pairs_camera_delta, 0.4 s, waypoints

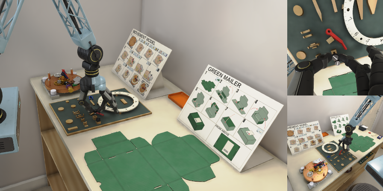R -225 61 1423, -1 87 49, 99 -8 15, 14, tips 0 -20 175, 30 95 176, 0 18 178, -30 98 175. Base. Camera 804, 5 -88 -47

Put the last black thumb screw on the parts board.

position x=-1 y=+10 z=+4 grip=-14 thumb thumb_x=+0 thumb_y=+11 thumb_z=-4 index index_x=+0 index_y=+0 index_z=+0 middle middle_x=+0 middle_y=-18 middle_z=-7 ring ring_x=+0 ring_y=+0 ring_z=+0 | base forward=+0 left=+0 turn_left=+0.0
